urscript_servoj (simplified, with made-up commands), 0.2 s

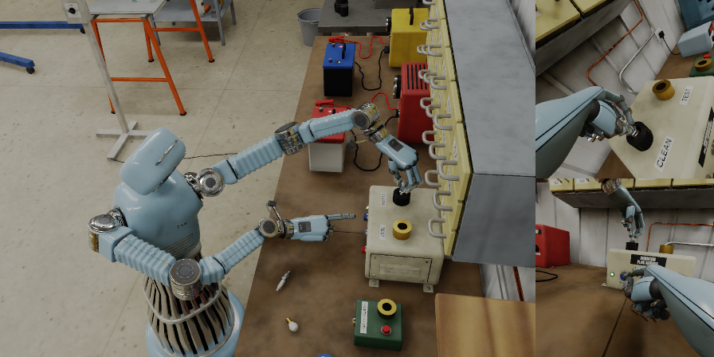R joints 99 -1 -75 80 -152 33 -83, 401 458 41, -30 54 -79, 65 72 24, 0, tips 34 119 86, 33 177 120, 6 62 69, -10 58 62, -21 57 57. L joints 54 100 -12 55 93 -73 -12, 543 644 217, 0 -1 -100, -98 -22 0, 0, tips 17 -79 125, 27 -95 127, 6 -92 126, -10 -64 58, -22 -62 51. Torso joints 262. Camera 1280 -236 1283, -65 36 -67, 56 82 -10
right: servoj([1.7285, -0.0130, -1.3161, 1.4028, -2.6577, 0.5797, -1.4514])
right: rq_move(255)
right: set_thumb([0.034, 0.119, 0.086])
right: set_index([0.033, 0.177, 0.120])
right: set_middle([0.006, 0.062, 0.069])
right: set_ring([-0.010, 0.058, 0.062])
right: set_little([-0.021, 0.057, 0.057])
left: servoj([0.9441, 1.7506, -0.2055, 0.9514, 1.6280, -1.2732, -0.2099])
left: rq_move(255)
left: set_thumb([0.017, -0.079, 0.125])
left: set_index([0.027, -0.095, 0.127])
left: set_middle([0.006, -0.092, 0.126])
left: set_ring([-0.010, -0.064, 0.058])
left: set_little([-0.022, -0.062, 0.051])
set_torso([0.262])

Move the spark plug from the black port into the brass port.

right: servoj([1.6935, 0.1478, -1.2998, 1.6458, -2.6614, 0.6577, -1.4324])
right: set_thumb([0.035, 0.119, 0.086])
right: set_index([0.032, 0.168, 0.126])
right: set_ring([-0.010, 0.059, 0.063])
right: set_little([-0.020, 0.057, 0.057])
left: servoj([1.2574, 1.6736, -0.2886, 0.8576, 1.4396, -1.4116, -0.2457])
left: set_thumb([0.017, -0.086, 0.121])
left: set_index([0.024, -0.087, 0.124])
left: set_middle([0.006, -0.087, 0.124])
left: set_little([-0.021, -0.062, 0.051])
